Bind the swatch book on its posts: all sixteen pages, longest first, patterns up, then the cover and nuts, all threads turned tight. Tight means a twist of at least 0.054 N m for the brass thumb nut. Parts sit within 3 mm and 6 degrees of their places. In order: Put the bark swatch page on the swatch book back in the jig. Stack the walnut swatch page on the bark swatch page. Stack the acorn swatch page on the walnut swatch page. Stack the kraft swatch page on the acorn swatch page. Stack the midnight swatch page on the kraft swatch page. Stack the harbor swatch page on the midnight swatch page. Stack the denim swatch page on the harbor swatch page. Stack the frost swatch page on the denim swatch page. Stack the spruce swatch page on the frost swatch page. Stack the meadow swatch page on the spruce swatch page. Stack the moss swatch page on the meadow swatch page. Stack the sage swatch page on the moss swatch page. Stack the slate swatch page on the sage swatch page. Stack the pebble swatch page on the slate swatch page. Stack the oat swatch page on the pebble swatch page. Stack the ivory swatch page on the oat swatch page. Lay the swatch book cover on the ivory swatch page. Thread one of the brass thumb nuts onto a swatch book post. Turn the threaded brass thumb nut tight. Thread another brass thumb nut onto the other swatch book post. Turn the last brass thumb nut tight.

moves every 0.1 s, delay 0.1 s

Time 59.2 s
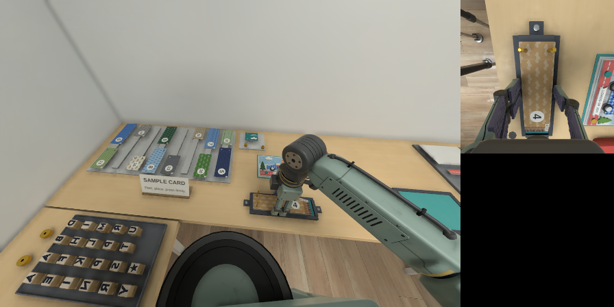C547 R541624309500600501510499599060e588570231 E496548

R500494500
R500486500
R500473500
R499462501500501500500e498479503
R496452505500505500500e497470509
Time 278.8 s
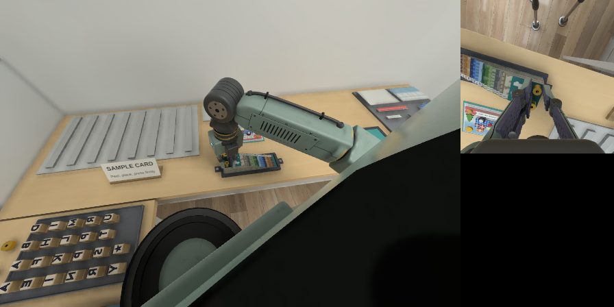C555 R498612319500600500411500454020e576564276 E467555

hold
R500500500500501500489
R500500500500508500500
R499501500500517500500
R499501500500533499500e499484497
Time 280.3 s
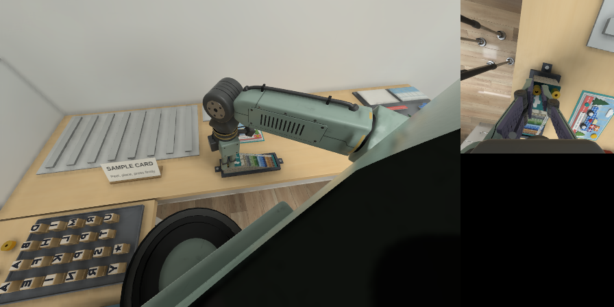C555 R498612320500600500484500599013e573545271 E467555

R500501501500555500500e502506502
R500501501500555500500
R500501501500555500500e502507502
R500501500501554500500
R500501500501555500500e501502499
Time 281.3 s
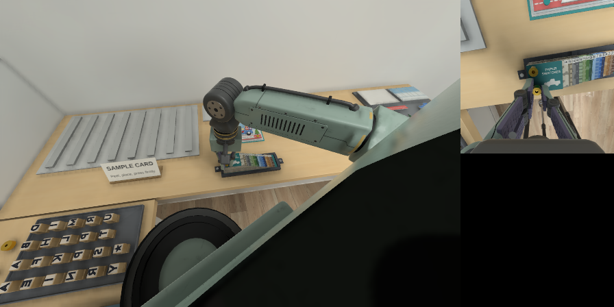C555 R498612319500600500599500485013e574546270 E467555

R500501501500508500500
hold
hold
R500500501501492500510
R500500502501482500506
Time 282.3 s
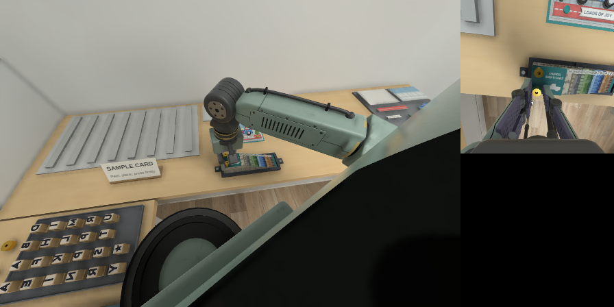C555 R498612320500600501586500551020e576556274 E467555

R499500500500446499500e501519509
R499500500500445500500
R500500500500446500500e500520507
R500500500500446500500e500509503
R500500500500446499500e499499502
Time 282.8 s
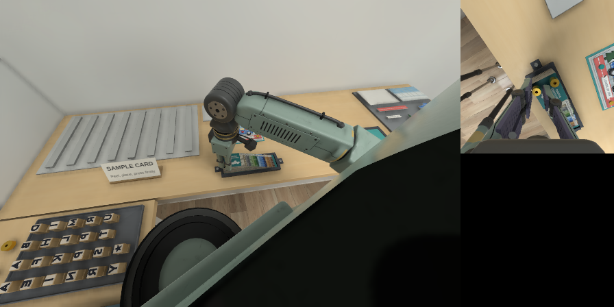C555 R498612320499600500516500599020e576566277 E467555

R499500500500445499500e500503503
R499500500500445500500e499496500
R500500500500446500500e500498499
R501500499500446500500e500497498
R499501499500446500500e500500500
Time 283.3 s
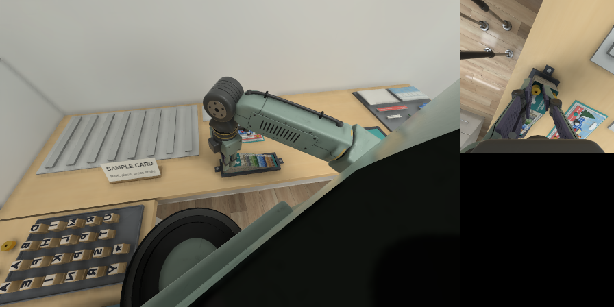C555 R497612320500600500421500561020e576565277 E467555

R500500500501445500500e499504501
R500500500501446500500e499498499
R500500500500447500500e501500499
R500500499500454499500
R500500500500462500500e500513504
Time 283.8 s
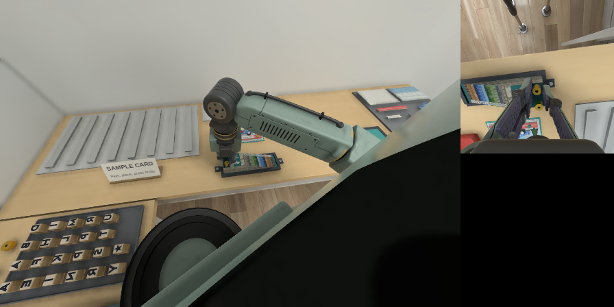C555 R497612320500600500402500480020e576567278 E467555

R501500500500477500500
hold
hold
hold
R499500499499508500489
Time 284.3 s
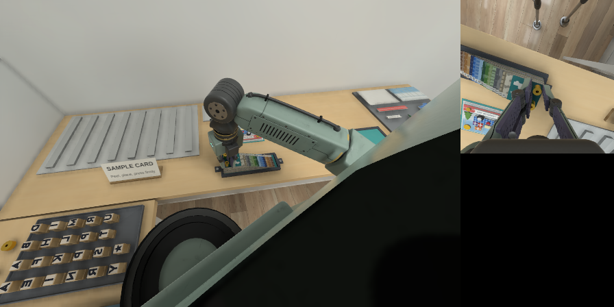C555 R498612320500600501411500454020e576569278 E467555

R499501499499518500500
R500501500500533500500e500485495
R500500500500546500500
R499500500500553500500e499477493
R500500500500554500500
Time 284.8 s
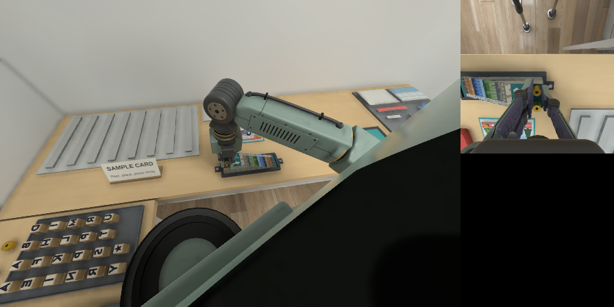C555 R497612319500600500400500505014e576561276 E467555

R500500500500554500494e498477492
R500500500500555500500
R500500500500555500500e496475492
R500500500500553500500
R500500500500554500500e493475493
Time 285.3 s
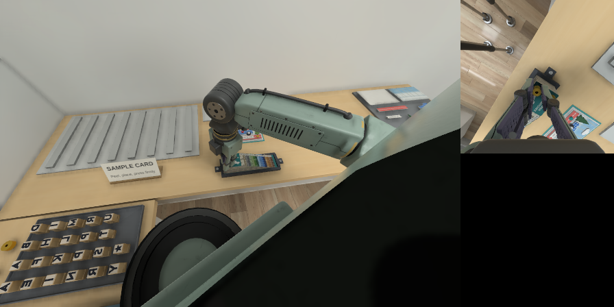C555 R497612319500600500456500590013e574550272 E467555

R500500500500554500500e497490497
R500500500500554500500
R500500501500553500500e500499500
R500500500500554500500e499498500
R500500500500555500500e501503501
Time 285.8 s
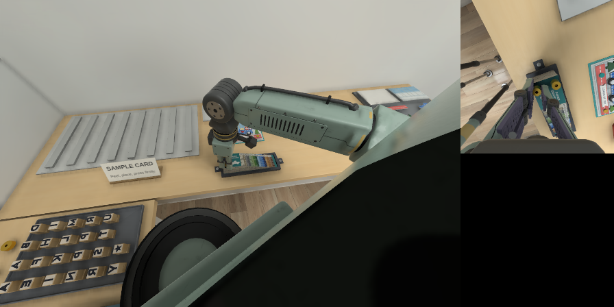C555 R498612320500600500549500587013e573545271 E467555

R500500500500554500500e500500500
R500500500500554500500e501502501
R500499500500555500500e500500500
R500499500500553500500e501502500
R500499500500547500500e501503500
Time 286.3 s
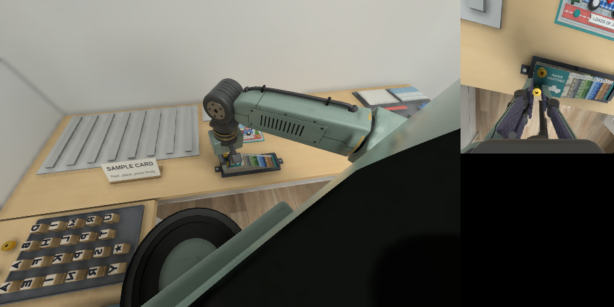C555 R498612319500600500598500519013e574546271 E467555

R500500500500538500500
R500500500500522500500
R500500500500509500500
hold
hold
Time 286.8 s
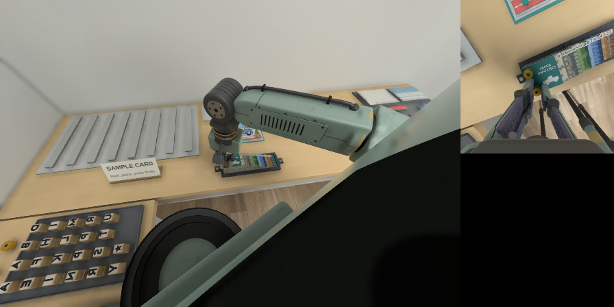C555 R498612319500600500596500473013e573545270 E467555

R500499500501492500510
R500499501501482500507
R500499501500467500500
R500500500500455500500e504520507
R499500500500447500500
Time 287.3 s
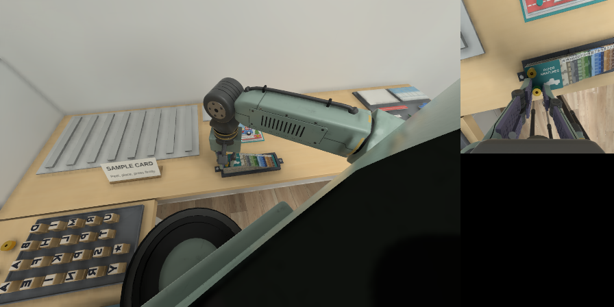C555 R498612320500600500599500516020e575551272 E467555

R499500500500445500500e503522508
R500501500500445500500
R500500501500446500500e501521508
R500500500500446499500
R499500500500446499500e501517508
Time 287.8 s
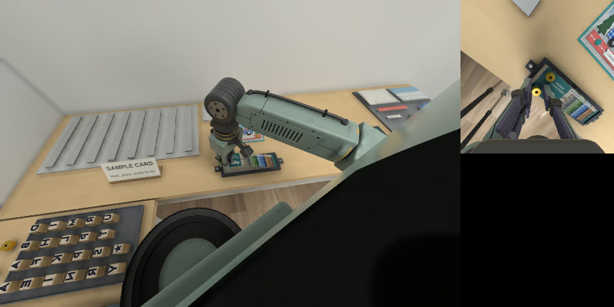C555 R498612320500600500542500591020e576563276 E467555

R499501500500446500500e500503502
R499500500500446500500e501500500
R500500500500447500500e500503501
R500500500500445500500e500500500
R500500500501445500500e499500500
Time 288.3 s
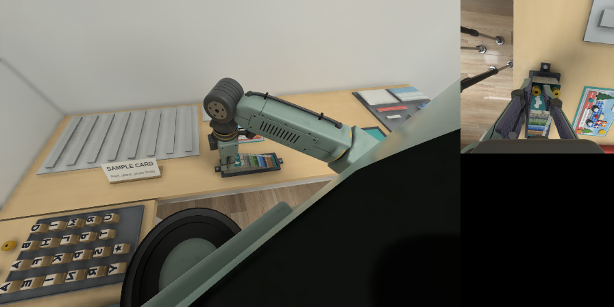C555 R497612320500600500458500591020e576565277 E467555

R500500499501445500500e500494497
R500500499500445500500e500501500
R500499500500448499500e500505503
R500500500500453500500e500498499
R500500500500462500500e501494497
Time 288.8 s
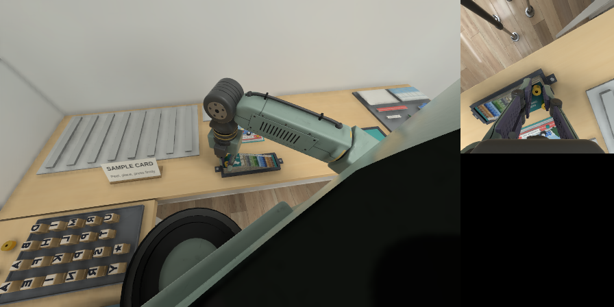C555 R497612320500600500401500517020e576565277 E467555

R500500499500478500500
R500500500500491500500
R500500500
R500500500
R500500500500502500488
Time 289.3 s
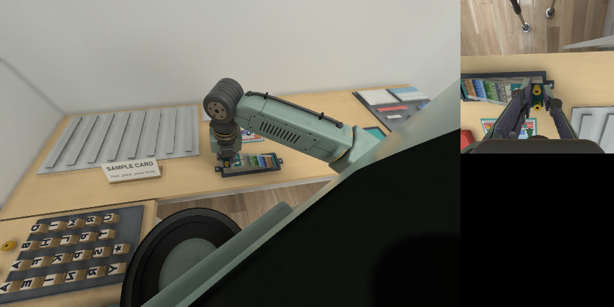C555 R497612319500600500401500489020e576565277 E467555

R500501500500508500500
R500501500500517500500
R500500500500533500500e500486495
R500500500500546500500
R500500500500552500494e498476492
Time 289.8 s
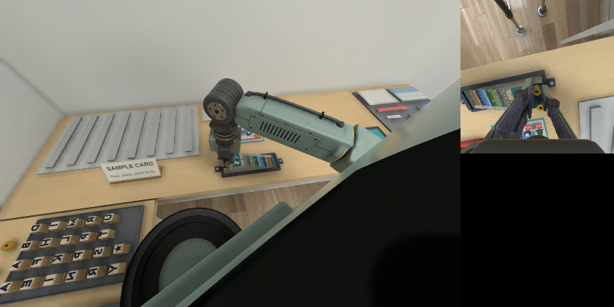C555 R497612319500600500406500533014e576560275 E467555

R500500500500552500500
R499500500500540500500
R499500500500526500500e498488497
R499500500500520501500
R499500500500518501500
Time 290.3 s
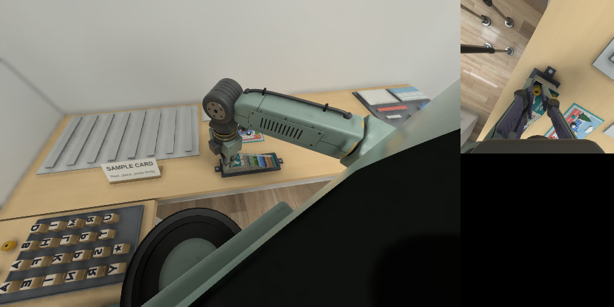C555 R497612319500600500442500581013e575552273 E467555

R499500500500517500500
R499500500500520500500e498489497
R499500500500532501500
R499500500500545501500e498490496
R499500500500553500500e499493498
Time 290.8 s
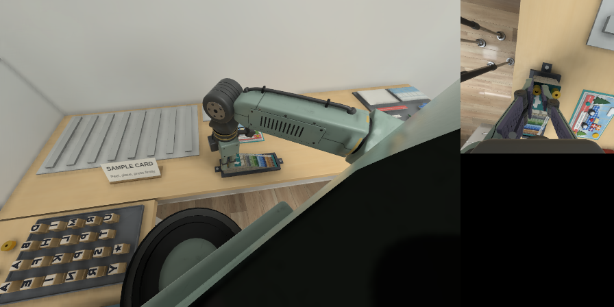C555 R498612320500600500484500599013e574547271 E467555

R499500500500552500500
R499500500500540501500e499499499
R499500500500527501500e502508502
R499500501500519501500
R499500501500518500500
